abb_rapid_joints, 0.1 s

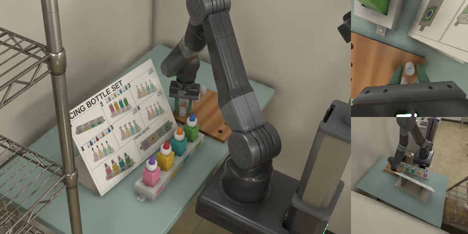R joints 26 49 97 0 34 40, 436 -260 39, 0 0 -100, 91 41 0, 37. Torso joints 487. Base. Camera -210 1024 1242, 35 -67 -65, -86 -51 6
MoveAbsJ [26.5,48.8,96.9,-0.1,34.4,39.5], vmax, fine, tool0;
g_MoveTo 36.8;
Set_torso [487.1];
Set_base [0.0,0.0,0.0];

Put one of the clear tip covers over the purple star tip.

MoveAbsJ [26.4,48.8,96.9,0.0,34.5,39.6], vmax, fine, tool0;
g_MoveTo 0.0;
Set_base [-0.2,0.1,0.0];
